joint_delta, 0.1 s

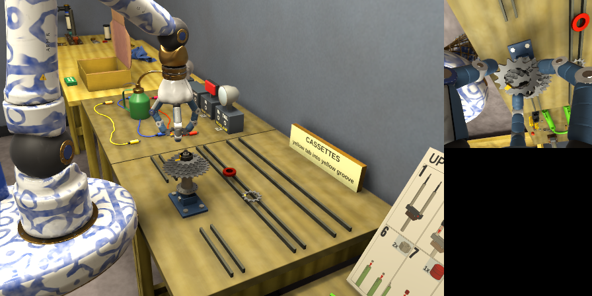R joints -52 4 -33 123 2 55 65, 377 116 189, 0 0 -100, 68 -73 0, 59, tips 0 -38 142, 32 19 142, -32 18 141. Torso joints 580. Base. Camera 75 -716 603, 41 78 -46, 89 -46 2

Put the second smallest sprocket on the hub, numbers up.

R513490486509494500572485t500502499i497498500m502499500 B500500500
